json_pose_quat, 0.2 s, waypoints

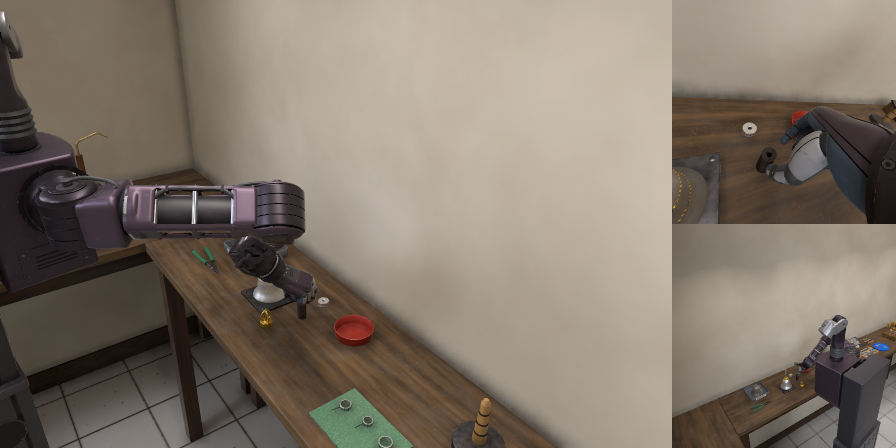R 491 -195 65, 25 22 -94, 67 -75 0, 20, tips 12 17 104, 13 62 105, 5 37 62, -8 34 55, -18 33 50. Base. Camera -146 -967 768, 62 64 -46, 72 -69 1
{"arm": {"position": [0.491, -0.195, 0.065], "rotation": [0.059, -0.921, -0.352, -0.156], "gripper": 0.020, "thumb": [0.012, 0.017, 0.104], "index": [0.013, 0.062, 0.105], "middle": [0.005, 0.037, 0.062], "ring": [-0.008, 0.034, 0.055], "little": [-0.018, 0.033, 0.050]}, "base": [0.000, 0.000, 0.000]}

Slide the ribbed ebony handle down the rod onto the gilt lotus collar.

{"arm": {"position": [0.496, -0.190, 0.044], "gripper": 0.015, "thumb": [0.012, 0.022, 0.104], "index": [0.013, 0.058, 0.105], "ring": [-0.008, 0.034, 0.056], "little": [-0.017, 0.033, 0.050]}}
